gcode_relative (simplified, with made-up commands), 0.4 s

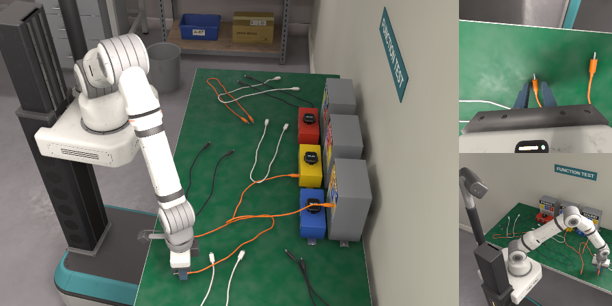R 433 -403 20, 0 0 -100, -30 96 1, 25. Base. Camera 718 -1058 1090, -17 71 -68, 97 23 0

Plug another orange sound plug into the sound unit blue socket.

G91 G1 X0.1 Y0.0 Z-9.3
